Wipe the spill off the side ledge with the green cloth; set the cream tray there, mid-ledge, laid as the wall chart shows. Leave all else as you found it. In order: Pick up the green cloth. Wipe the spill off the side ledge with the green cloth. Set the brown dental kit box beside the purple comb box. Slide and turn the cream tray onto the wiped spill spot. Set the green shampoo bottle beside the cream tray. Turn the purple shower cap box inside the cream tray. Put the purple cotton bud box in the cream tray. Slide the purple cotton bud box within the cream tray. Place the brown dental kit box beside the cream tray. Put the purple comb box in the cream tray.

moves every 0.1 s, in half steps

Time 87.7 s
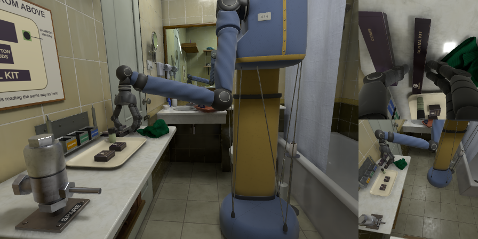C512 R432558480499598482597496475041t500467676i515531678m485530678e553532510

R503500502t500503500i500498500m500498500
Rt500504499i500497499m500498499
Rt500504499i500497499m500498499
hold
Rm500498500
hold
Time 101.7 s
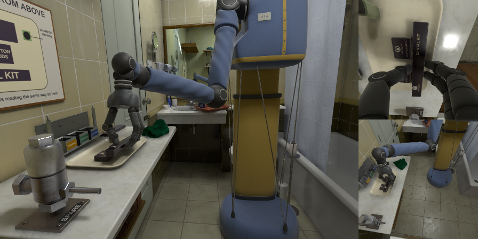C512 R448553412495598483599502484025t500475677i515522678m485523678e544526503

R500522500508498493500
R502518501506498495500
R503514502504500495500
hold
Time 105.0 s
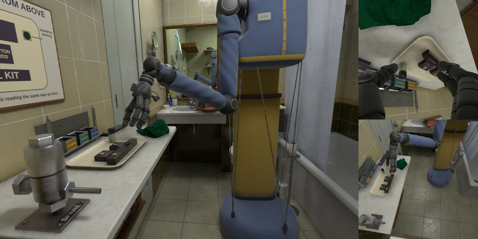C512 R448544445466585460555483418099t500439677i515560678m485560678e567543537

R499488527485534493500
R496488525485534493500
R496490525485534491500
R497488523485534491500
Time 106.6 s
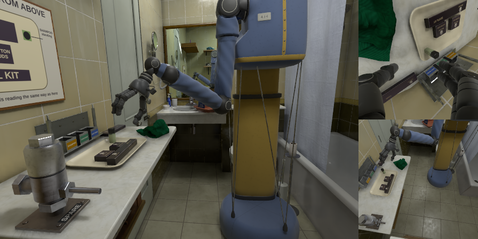C512 R438540467456583465454446430099t500439677i515560678m485560678e563545556

R482502529488532486500
R480504533489534484500
R479504534489534484500
R478504536491534483500
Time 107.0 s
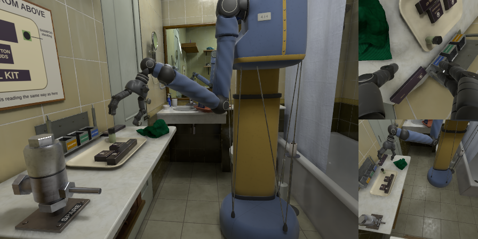C512 R434542473458585468432447449099t500439677i515560678m485560678e560545556

R477504533491532483500e458496508
R476504532492532484500e452494513
R477506533493532482500e452494516
R477506533496534482500e448492515
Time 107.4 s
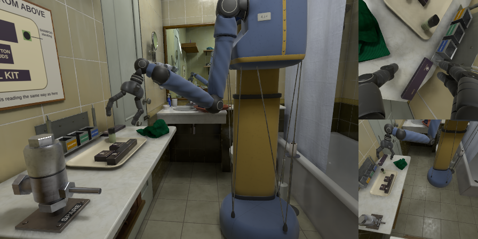C512 R429544480462588472417454468099t500439677i515560678m485560678e551544558

R477508530497534480500e445490516
R476510527497532480500e441488515
R478508526497532480500e439486511
R479510524501530478500
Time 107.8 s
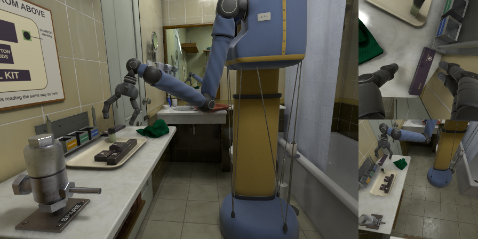C512 R423547486470593480405468494099t500439677i515560678m485560678e539542563

R479510521504530478500
R478512519505530476500
R482512517505528476500
R486510512506522479500
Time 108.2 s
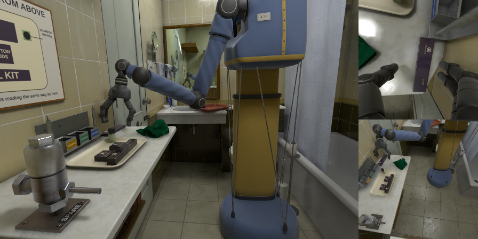C512 R418551490483598489402485514099t500439677i515560678m485560678e525537566

R490506507507516485500
R496500505505508491500
hold
hold
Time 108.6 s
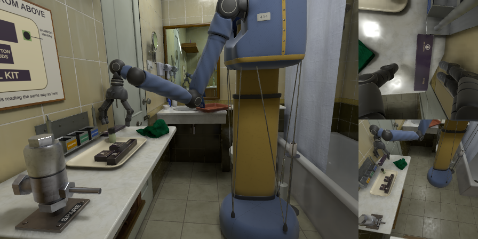C512 R417552491489599493402490519099t500439677i515560678m485560678e519535566

R502496501
R502498501t500505500i500496500m500496500
R502506501500500497500i500495500m500495500
R502514501502500494500t500501500i500499500m500499500
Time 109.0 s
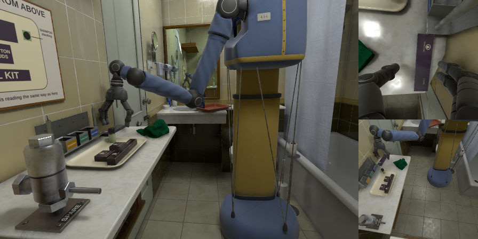C512 R417553491490599493402491519093t500442677i515557678m485558678e519535565

R501522498503500492500t500503500i500499500m500499500
R501526498505502491500t500500499i500499500m500498500
R502524501505502491500t500499500i500498500
R500518503503502492500t500501500i500496500m500496500
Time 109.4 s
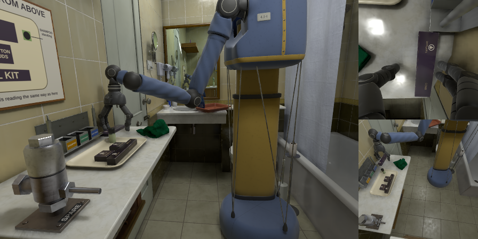C512 R417559490497600496402498520091t500442677i515556678m485555678e518534563

R502508501t500501500i500499500m500499500
Rt500505500i500497500m500497500
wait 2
Ri500498500m500496500
Rt500504500i500498500m500495500
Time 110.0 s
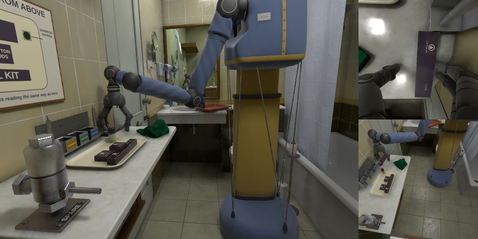C512 R417559490498600497402498520087t500444677i515552678m485555678e517534562

R503502502t500505500
Ri500498500m500495500
Rt500505500m500495500
Ri500498500m500494500
Rt500505500i500498500
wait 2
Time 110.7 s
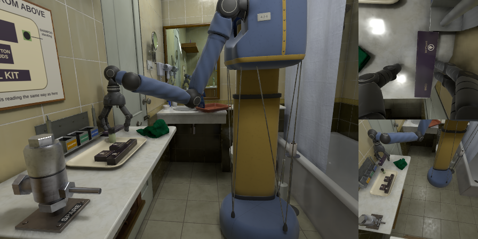C512 R417559490498600497402499520081t500447676i515549678m485552677e517534562

Rt500505500i500498500m500495501
hold
Rt500505500i500498500m500494501
R503500502t500505500i500497500m500493500
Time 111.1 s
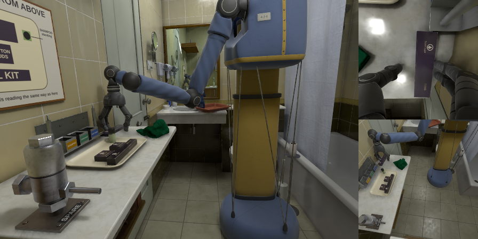C512 R417559490498600497402498520077t500450677i515548678m485551678e517534562

hold
Rt500505500i500497500m500493500
Rt500505500i500496500m500494500
Rt500505500
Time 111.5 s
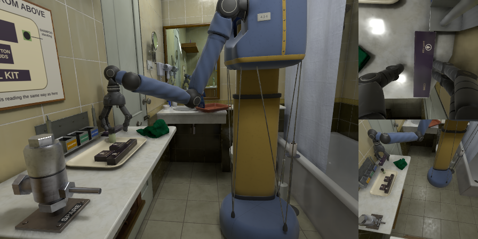C512 R417559491498600497402499520069t500454677i515544678m485546678e517534562

Rt500505499i500496499m500494499
hold
Rt500505500i500497500m500495500
Rt500505500i500497500m500496500
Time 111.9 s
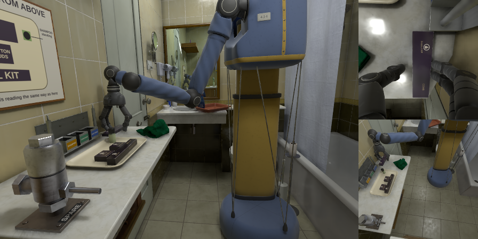C512 R417559491498600497402499520062t500457676i515541678m485542677e517534562

Rm500496500
Rt500505500i500497500m500495500
Ri500497500
Rt500505500i500497500m500496500
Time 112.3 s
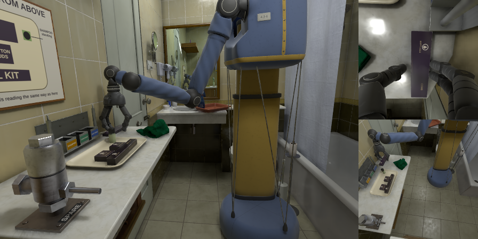C512 R417559491498600497402499520055t500460676i515538678m485538677e517534562

Ri500497500m500496500
Rt500505499i500497500m500496500
Ri500497500m500496500
Rt500505500i500497500m500496500
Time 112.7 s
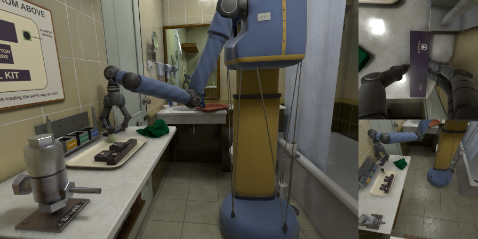C512 R417559491498600497402499520048t500465676i515534678m485535677e517534562

Rt500503500m500496500
Rt500503500i500498500m500496500
Rt500503500i500498500m500497500
hold
Ri500498500m500497500
hold
Rt500503500
hold
R504498501
R503496502
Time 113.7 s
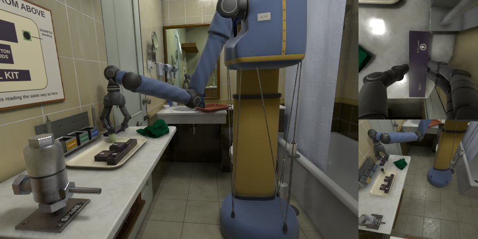C512 R417559491498600497402499520043t500467676i515532678m485532678e517534562

R502492501
R504488501i500497500m500497500
R514480501499498504500
R526476502495498509500
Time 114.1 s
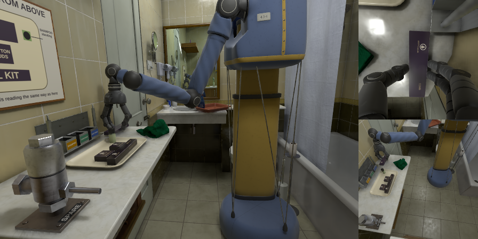C512 R419557490496600496402497519043t500467676i515531678m485532678e517534563

R550472503490500520500t500504499m500496499
R574470502485500529500
R587472501484500533500
R590474498484500533500
